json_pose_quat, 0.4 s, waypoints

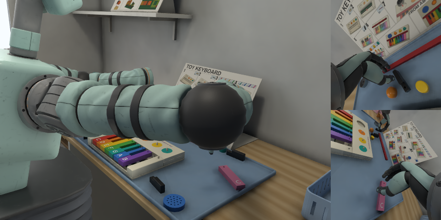R 481 -287 123, 0 0 -100, 70 71 0, 28, tips 12 19 104, 18 60 105, 3 59 105. L 597 103 77, 0 0 -100, -95 -31 0, 20, tips 13 -23 105, 18 -55 105, 4 -56 105. Base. Camera -96 -758 474, 61 72 -32, 77 -64 4
{"right": {"position": [0.481, -0.287, 0.123], "rotation": [0.001, 0.379, 0.925, 0.001], "gripper": 0.028, "thumb": [0.012, 0.019, 0.104], "index": [0.018, 0.060, 0.105], "middle": [0.003, 0.059, 0.105]}, "left": {"position": [0.597, 0.103, 0.077], "rotation": [0.000, -0.808, 0.589, -0.001], "gripper": 0.020, "thumb": [0.013, -0.023, 0.105], "index": [0.018, -0.055, 0.105], "middle": [0.004, -0.056, 0.105]}, "base": [0.000, 0.000, 0.000]}

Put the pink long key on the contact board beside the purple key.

{"right": {"position": [0.489, -0.290, 0.119], "rotation": [0.000, 0.439, 0.899, 0.002], "gripper": 0.036, "thumb": [0.012, 0.013, 0.104], "index": [0.018, 0.066, 0.105], "middle": [0.003, 0.065, 0.105]}, "left": {"rotation": [0.000, -0.807, 0.590, -0.001], "index": [0.018, -0.054, 0.105]}}
